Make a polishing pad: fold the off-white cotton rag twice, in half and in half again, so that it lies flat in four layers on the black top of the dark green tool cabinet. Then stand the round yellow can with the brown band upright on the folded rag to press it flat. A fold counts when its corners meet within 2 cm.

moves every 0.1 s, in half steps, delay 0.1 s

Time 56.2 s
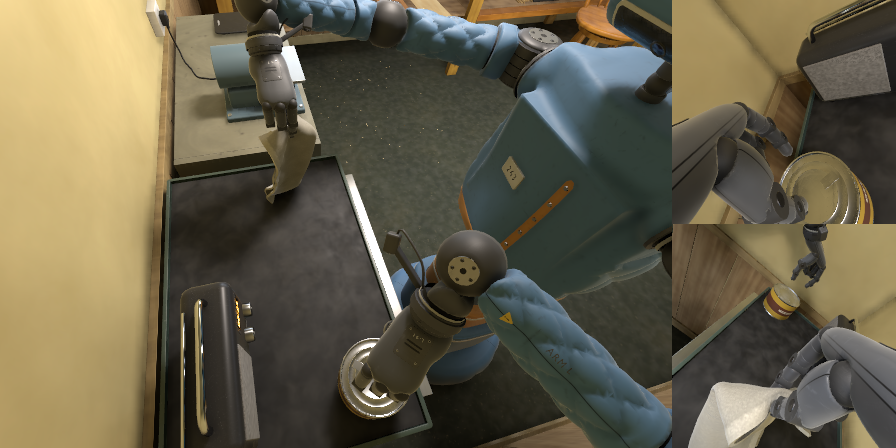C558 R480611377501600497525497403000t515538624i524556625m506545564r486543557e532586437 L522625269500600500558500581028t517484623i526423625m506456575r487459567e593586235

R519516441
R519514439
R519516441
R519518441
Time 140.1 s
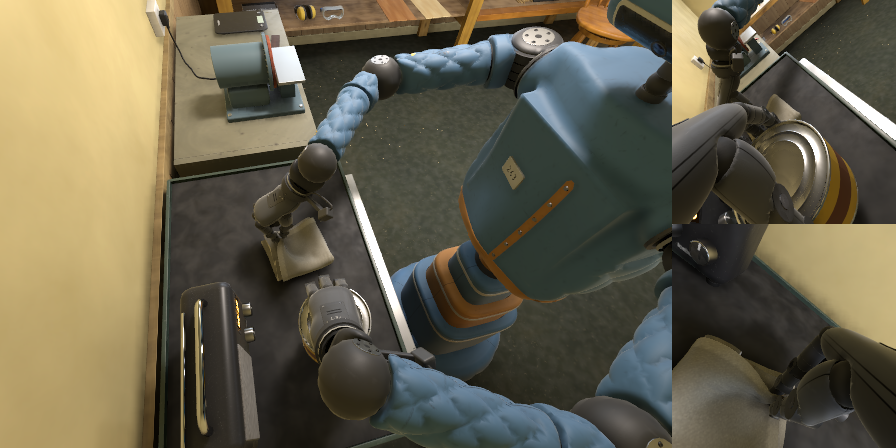C558 R473657342504600501403504477000t515537625i524553626m506545563r486543556e531607419 L507634286501600500522500402096t521512621i530383617m506384623r482390619e582599246

Rt501476499i502525499m500500508r500499506 Li502514506r495507502
Rt502474499i503526498m500500506r500499506 Li502514506r495507502
Rt501480498i501513499m500500504r500500505 Li502514506r495507502
Rt500493499i500503500 Li502514505r495507502
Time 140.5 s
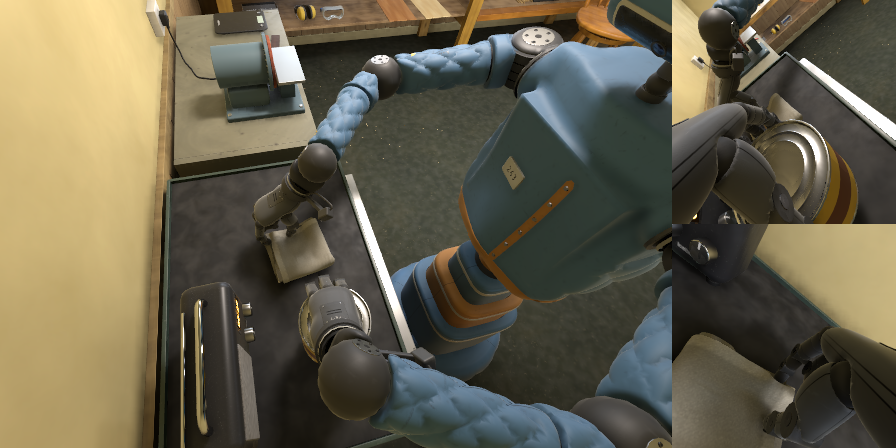C558 R473657343504600501403504477026t517518624i526576625m506544572r487541563e531607419 L507634286501600500522500402096t521512621i530383618m506384623r482390619e582599246

Rt499500500 Li502514505r495507502
Rt500504501 Li502514505r495507502
Li502514506r495507502
R502496501 Li502514506r495507502
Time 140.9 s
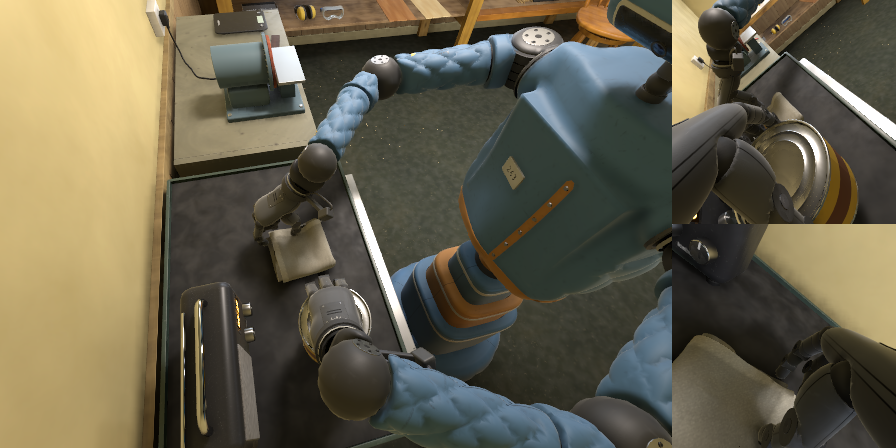C558 R473657343504600501403504477033t517512623i526579625m506544575r487540567e531607419 L507634286501600500522500402096t521512621i530383617m506384623r482390619e582599246

R500494500 Li502514506r495507502
R498492499 Li502514506r494507502
R498492499 Li502514505r494507502
R500484500 Li502514505r494507502
